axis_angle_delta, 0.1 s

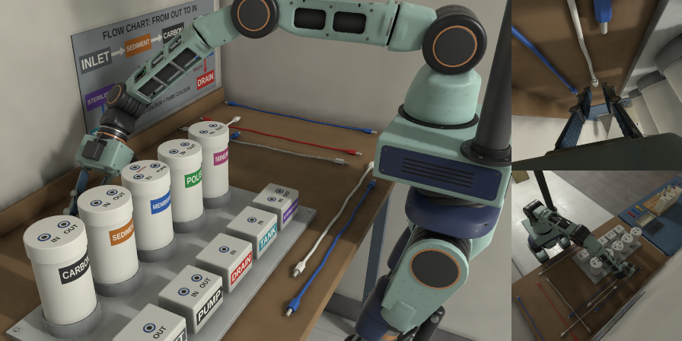R 624 405 32, -8 72 -69, -100 -10 1, 26. Base. Camera -109 981 626, 43 -77 -48, -87 -49 1

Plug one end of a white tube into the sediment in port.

position: 0.0 0.0 -0.5; rotation: 0.08 -0.85 -0.52 0.2
base: 0.0 0.0 0.0
